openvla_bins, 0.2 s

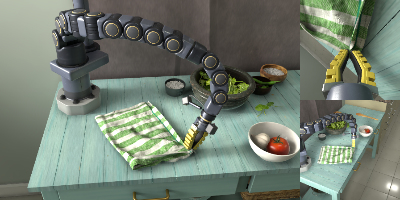R 128 136 892, -41 85 32, 77 14 62, 0. Camera 669, 0 -81 -58

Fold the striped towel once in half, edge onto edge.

135 127 131 126 128 128 32
